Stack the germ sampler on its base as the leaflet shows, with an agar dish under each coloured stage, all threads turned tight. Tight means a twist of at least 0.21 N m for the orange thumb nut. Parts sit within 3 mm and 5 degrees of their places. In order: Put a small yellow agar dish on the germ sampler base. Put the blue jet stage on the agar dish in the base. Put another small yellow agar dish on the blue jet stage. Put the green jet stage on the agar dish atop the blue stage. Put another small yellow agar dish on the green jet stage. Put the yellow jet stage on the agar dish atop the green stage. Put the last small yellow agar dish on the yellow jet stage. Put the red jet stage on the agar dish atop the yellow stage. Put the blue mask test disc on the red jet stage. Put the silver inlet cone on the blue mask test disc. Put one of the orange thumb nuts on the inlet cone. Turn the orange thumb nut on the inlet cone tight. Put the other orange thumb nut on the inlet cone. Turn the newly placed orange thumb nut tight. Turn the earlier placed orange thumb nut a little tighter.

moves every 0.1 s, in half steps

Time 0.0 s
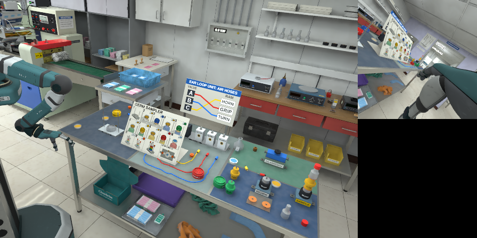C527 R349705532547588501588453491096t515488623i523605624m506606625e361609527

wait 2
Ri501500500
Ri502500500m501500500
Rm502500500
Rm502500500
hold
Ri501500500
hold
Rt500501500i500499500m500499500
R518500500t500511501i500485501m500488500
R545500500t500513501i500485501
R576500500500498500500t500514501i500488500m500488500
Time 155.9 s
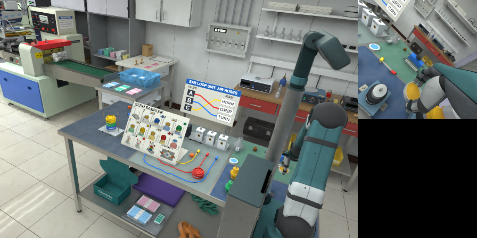C527 R649686493500600501542499591046t515516624i524577625m507577625e614570409

R477460448
R488478471
hold
hold
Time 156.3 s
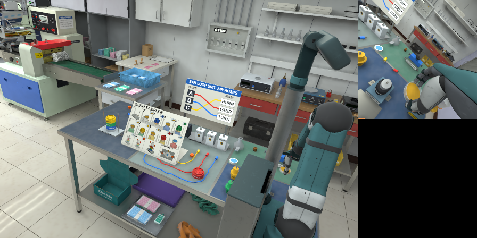C527 R646680485500600501542499591046t515516624i524577625m507577625e610567400

hold
B500500501
B500500511
B500500528
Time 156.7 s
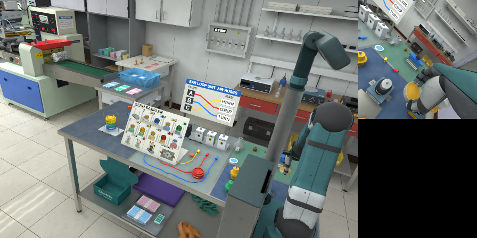C527 R646681486500600500542500591046t515516624i524577625m507577625e610567400

R499500502 B500500542
R497500501 B500500544
B500500533
hold
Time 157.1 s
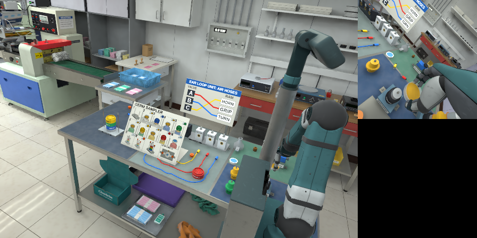C527 R633681492500600500531500595046t515516624i524577625m507577625e609567403

R503500499 B497500502
B492500499
B486500500
B480500500
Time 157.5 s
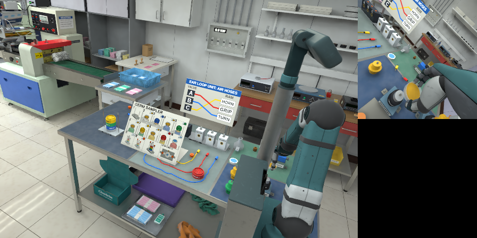C527 R631681493500600500531500595046t515516624i524577625m507577625e606567404

B475500500
B471500500
B466500501
B460500501
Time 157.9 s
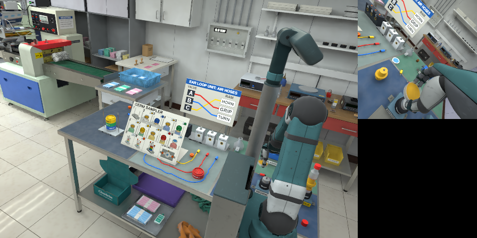C527 R620681498500600500531500595046t515516624i524577625m507577625e595567409

B455500501
B452500501
B448500501
B443500501
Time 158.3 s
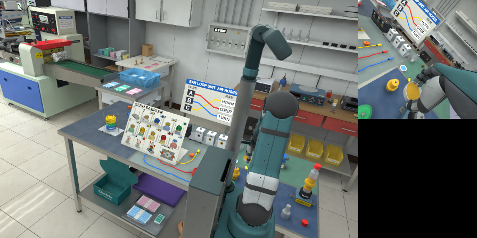C527 R601681505500600500530500595046t515516624i524577625m507577625e576567416

B439500502
B436500502
B433500502
B431500501
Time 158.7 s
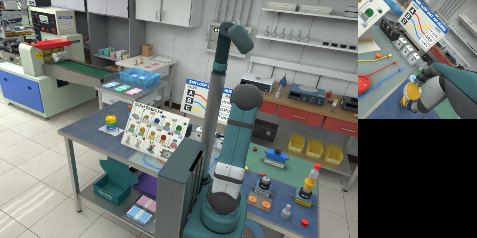C527 R576681515500600500530500595046t515516624i524577625m507577625e552567426

B428500502
B426500502
B424500502
Rt500514498 B423500502
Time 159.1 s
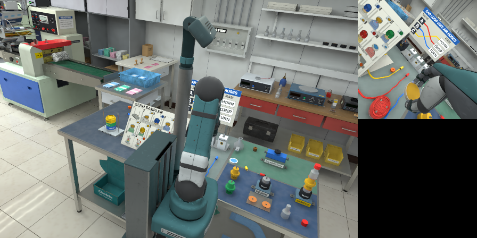C527 R547681526500600500529500596046t515516624i524577625m507577625e524567437

B422500502
B422500502
B422500502
B422500502
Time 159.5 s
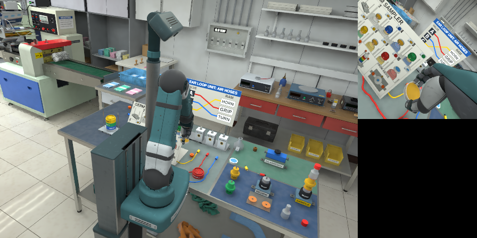C527 R516681538500600500529500596046t515516624i524577625m507577625e493567448

B422500501
B423500501
B424500502
B426500502
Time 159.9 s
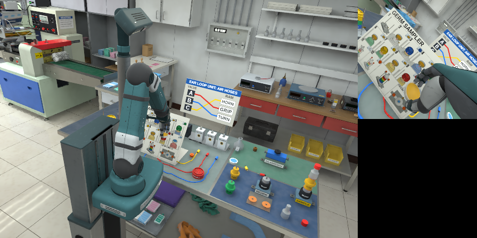C527 R486681550500600500529500596046t515516624i524577625m507577625e463567460

B429500502
B431500502
B434500502
B436500501
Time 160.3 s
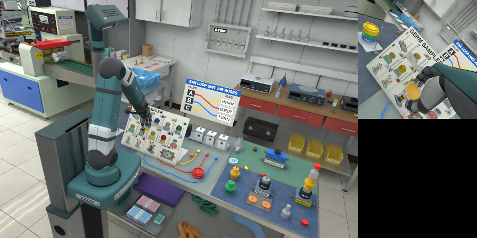C527 R458681560500600500528500596046t515516624i524577625m507577625e436567470

B439500501
B444500501
B448500501
B452500501
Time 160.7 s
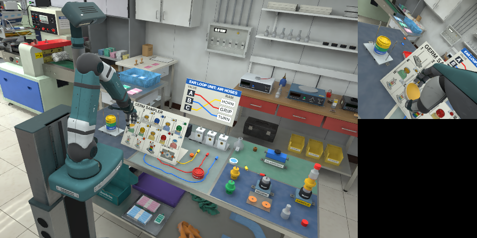C527 R436681569500600500528500596046t515516624i524577625m507577625e414567479

B456500501
B461500501
B466500501
B471500501
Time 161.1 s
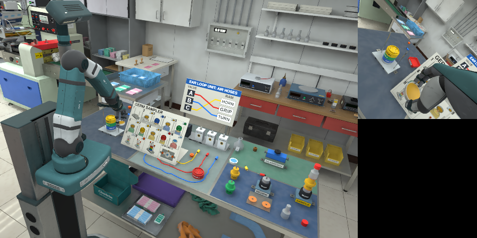C527 R420681574500600500528500596046t515516624i524577625m507577625e398567484

B476500501
B481500500
B487500500
B492500500
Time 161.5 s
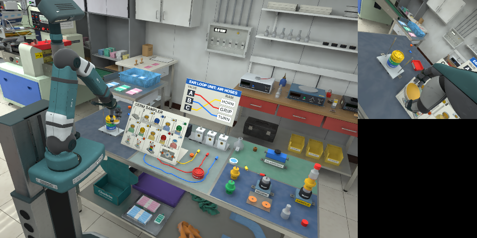C527 R412681577500600500527500596046t515516624i524577625m507577625e390567487

B497500501
B499500510
B500500526
R497500501 B500500543
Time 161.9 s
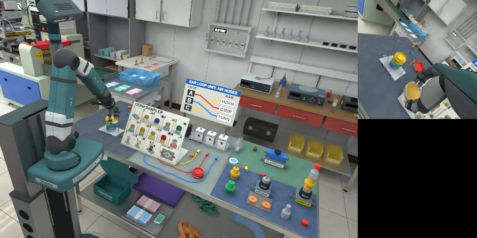C527 R407681579500600500524500597046t515516624i524577625m507577625e388567488

B501500557
B500500566
R500498500 B500500572
B500500572
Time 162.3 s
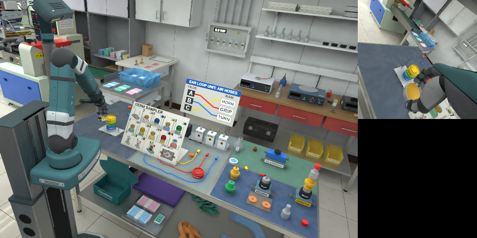C527 R387681584500600500506500600046t515516624i524577625m507577625e385567492

B500500568
R501500498 B500500559
B500500547
B500500532
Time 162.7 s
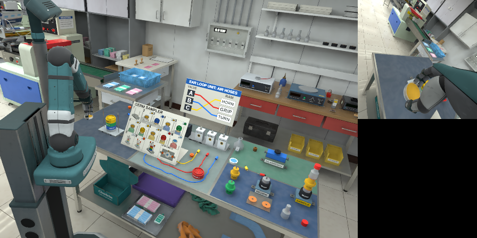C527 R366681586500600500489500599046t515516624i524577625m507577625e381567494

B500500515
R503500499
hold
hold
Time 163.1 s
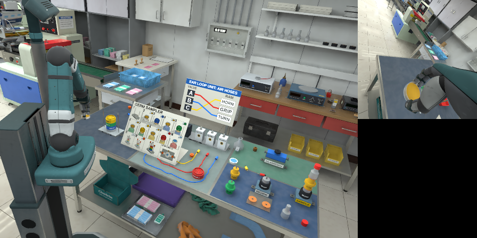C527 R364681586500600500486500599046t515516624i524577625m507577625e380567494

hold
R511494514500502500500
R522490531500506500500
R537502555500510500500
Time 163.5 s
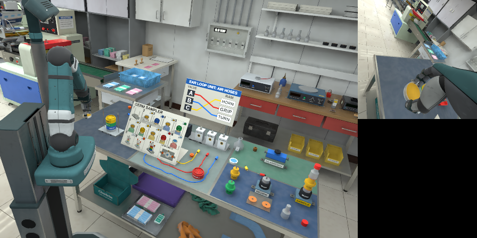C527 R366680589500600500488500599046t515516624i524577625m507577625e380567496

R551520573500514500500
R558530584500514500500
R562530585500514500500
R561530583501512498500
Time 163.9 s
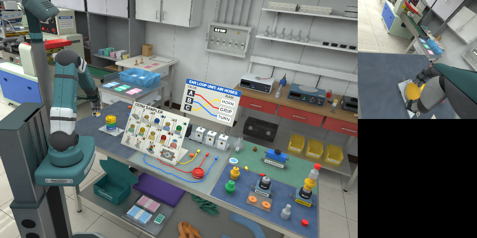C527 R376685605500600499498501600046t515516624i524577625m507577625e382573510

R559530582503512499500
R561530583503510499500
R559530579503510499500
R543534558
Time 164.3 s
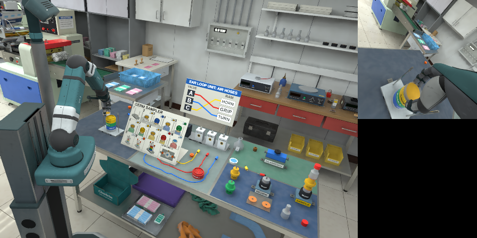C527 R388691622500600500506500600046t515516624i524577625m507577625e386583524

R528534534502504501500
R513520514
hold
R503500499t502514498
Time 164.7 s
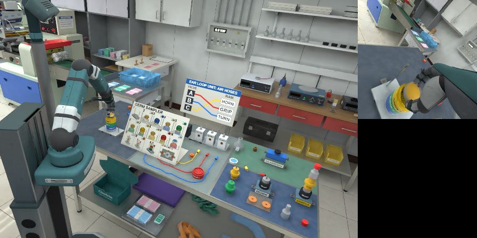C527 R391695626500600500508500600046t515516624i524577625m507577625e388587529

R501500498500500500500
hold
hold
R501508498
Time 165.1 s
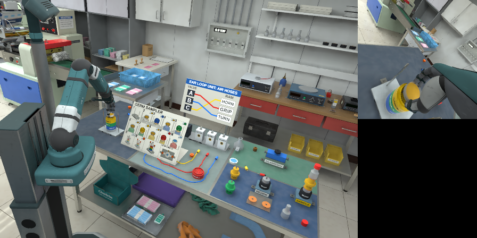C527 R391696626500600500508500600046t516516624i524577625m507576625e388587529

R502516496
R501518498
R500514500
R500508500
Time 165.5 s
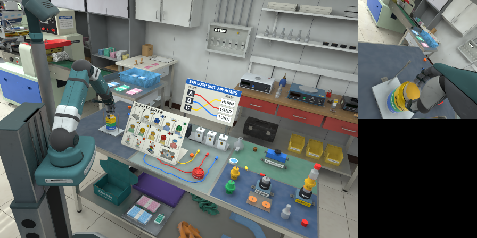C527 R391699626500600500508500600046t516516624i524577625m507576625e388589530

hold
hold
R500504500500500500500t500507499i500497500m500497499
Rt500501500i500500501m500499500
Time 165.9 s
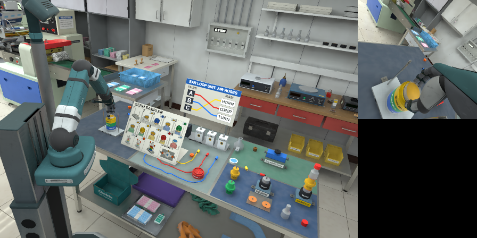C527 R391699626500600501508499600047t516515624i524577625m507577625e388589530

Rt500498500i500502500m500502500
Rt500496500i500504500m500504500
Rt500490500i500510499m500511500
Rt500490500i500509500
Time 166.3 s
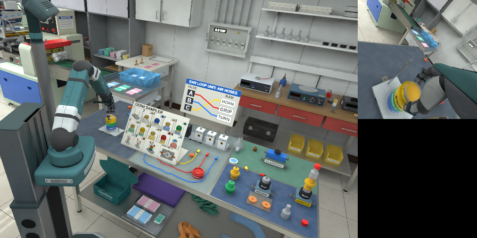C527 R391699626500600500508500600062t516508624i524585625m507585625e388589530

Rt500494500m500506500
Rt500499500
R501498498
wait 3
R500470500t500491500i500509500m500510500
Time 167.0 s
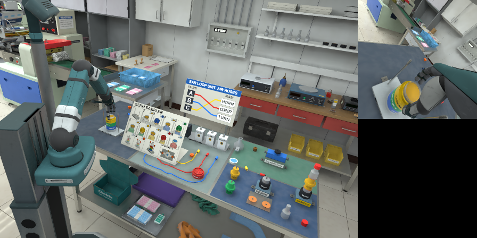C527 R392699626500600500508500600068t515505624i524588625m507588625e388589530

R503440499
R508416488500502500500
R522414475500504500500
R545438451500510500500
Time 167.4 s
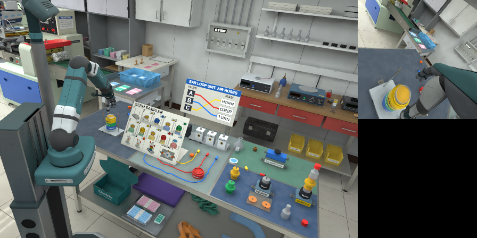C527 R394684624500600501509499600086t515496624i524597625m507597625e388581522

R564470432500514500500
R576492422500516500500
R577498418498518499500
R578500416498518499500
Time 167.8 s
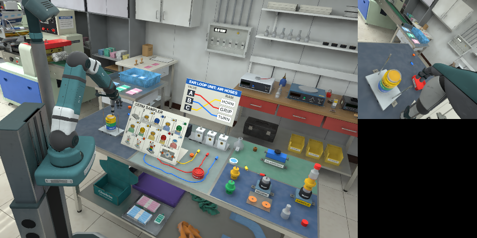C527 R408680609500600501520499598086t515496624i524597625m507598625e392574511

R580500417498520499500
R582502418498520499500
R582502418498522499500
R582500418498522499500
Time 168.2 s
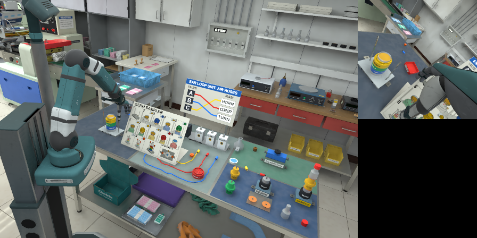C527 R423681592500600501534499594086t515496624i524597625m507598625e394570501

R583500416498524499500
R583500416498524499500
R583502416498526499500
R583502416498526499500
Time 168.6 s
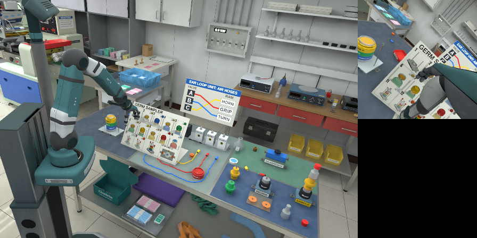C527 R439681576500600501550500587086t515496624i524597625m507598625e396568493

R586504418498528499500
R591508423498528499500
R595516427498528499500
R598522435498526499500
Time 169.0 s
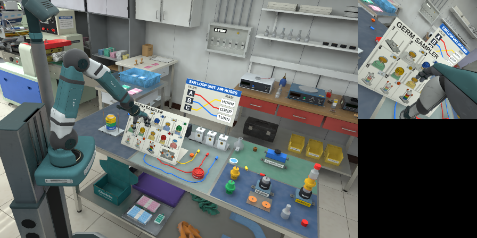C527 R456682560499600500566500575086t515496624i524597625m507598625e400567489

R601528442498526499500
R603534447499524497500
R606536451501522498500
R605536452498522499500
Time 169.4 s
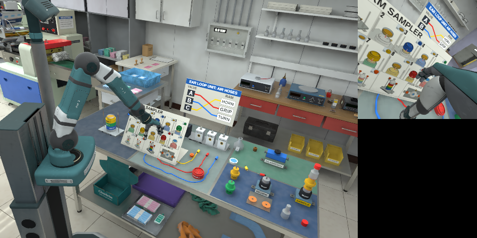C527 R476689550500600500578500563086t515496624i524597625m507598625e410571492

R604538454500522500500
R603538456501520498500
R603538456499518497500
R601538455499516497500
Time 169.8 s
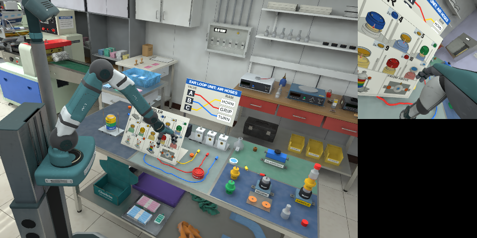C527 R496696542499600500586501551086t515496624i524597625m507598625e423577494

R601538455501516498500
R601538455501516498500
R601538455501516498500
R601540455500514500500
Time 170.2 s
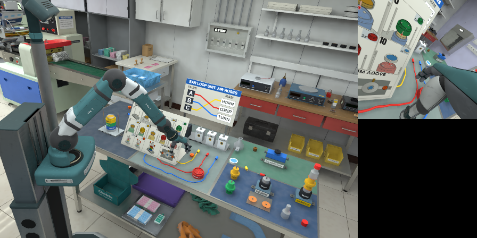C527 R516704534500600500591500541086t515496624i524597625m507598625e437587494

R600538457500514500500
R600538457501514498500
R597536459501512498500
R581532465499510497500
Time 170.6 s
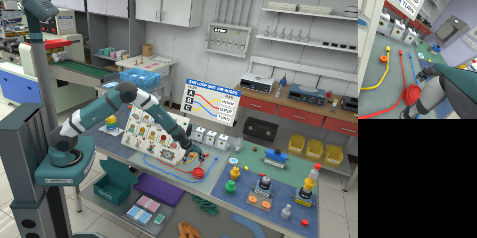C527 R536711526499600500595501532086t515496624i524597625m507598625e449599492

R561524473499506497500
R533514483
hold
hold
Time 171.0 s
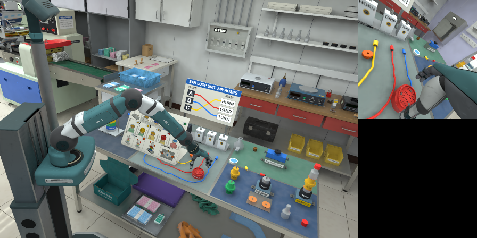C527 R544715522500600500596500529086t515496624i524597625m507598625e453605491

hold
R503516499
R503532499
R502542501
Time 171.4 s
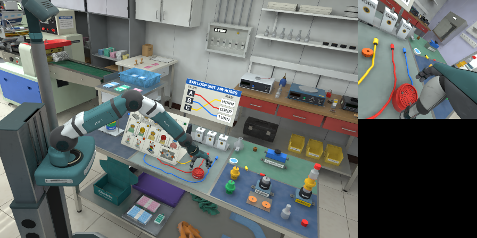C527 R545718522500600500596500529086t515496624i524597625m507598625e455607491

R502540501501502498500t500505500i500495500m500495500
R500538500
R500532500t500505500i500495500m500495500
R500520500500500500500t499505500i500495500m500495500
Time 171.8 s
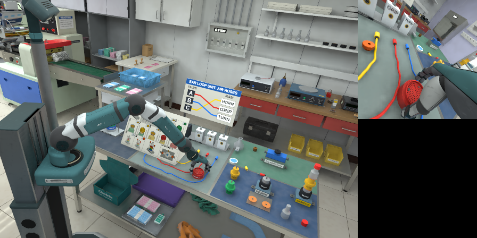C527 R545726522500600500596500528076t516501624i524592625m507593625e457612492

Rt499505500i500495500m500495500
Rt500499500i500495500m500495500
Ri500495500m500495500
Ri500495500m500495500
